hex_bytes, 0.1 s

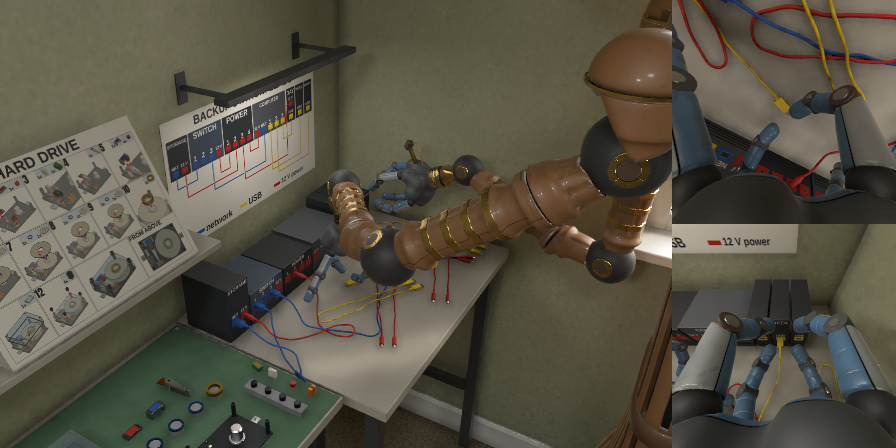R 127 842 1697, -77 44 46, 63 64 44, 42, tips 0 -31 179, 32 0 179, 0 31 179, -31 0 179. L 30 979 1465, 5 99 10, 71 4 -71, 27, tips 0 24 163, 146 0 158, 0 -23 163, -146 0 158. Base. Camera 1011, 0 49 87, 100 0 0

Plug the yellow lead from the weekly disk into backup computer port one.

800800800800800800C8B80080080080080080080080080080080080080C8008787D17E2845DD0800800800800800800800800800800800800800800800
